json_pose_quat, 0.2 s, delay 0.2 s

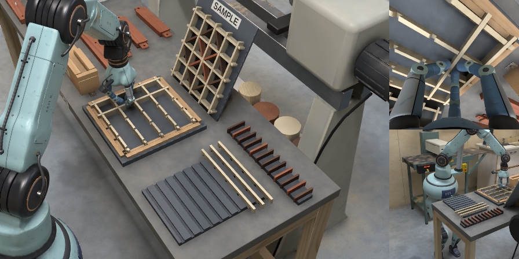R 382 317 50, 2 -2 -100, -1 100 -2, 12, tips 0 -16 146, 10 9 144, -10 8 145. Base. Camera -65 -781 1092, 38 59 -71, 84 -55 -1
{"arm": {"position": [0.382, 0.317, 0.050], "rotation": [0.009, -0.005, 1.000, -0.012], "gripper": 0.012, "thumb": [0.000, -0.016, 0.146], "index": [0.010, 0.009, 0.144], "middle": [-0.010, 0.008, 0.145]}, "base": [0.000, 0.000, 0.000]}

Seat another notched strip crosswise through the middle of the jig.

{"arm": {"position": [0.390, 0.283, 0.069], "rotation": [0.006, 0.065, 0.998, -0.015], "gripper": 0.019, "thumb": [0.000, -0.018, 0.147], "index": [0.014, 0.009, 0.146], "middle": [-0.015, 0.009, 0.147]}}
